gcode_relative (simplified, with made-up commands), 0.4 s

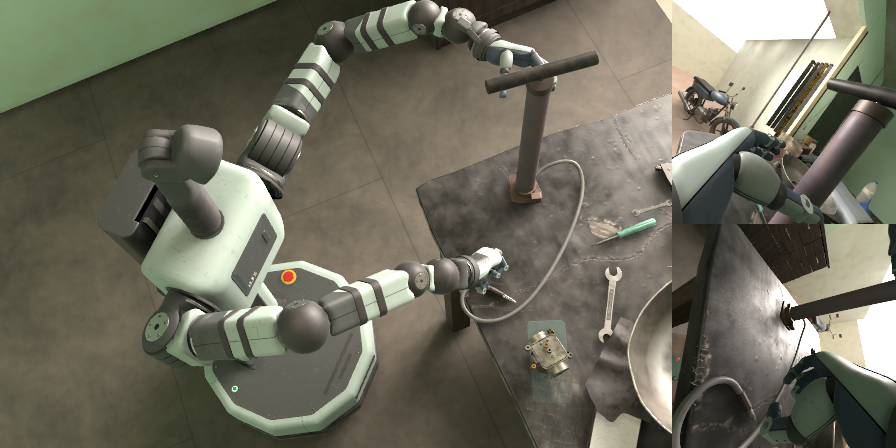R 566 174 964, 40 -6 -91, 17 99 1, 17, tips 13 19 90, 14 60 92, 6 36 62, -8 34 56. L 518 472 1216, 53 -85 -4, -85 -53 -6, 80, tips 13 7 104, 18 -85 105, 3 -86 106, -10 -85 102. Camera 717 -360 2584, -28 30 -91, 90 41 -15

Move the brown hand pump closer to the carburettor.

T1 G91 G1 X-1.2 Y-0.8 Z-4.5 A0.0 B0.0 C0.0 S16.4
T2 G91 G1 X2.1 Y-4.2 Z0.0 A0.0 B0.0 C0.0 S79.2
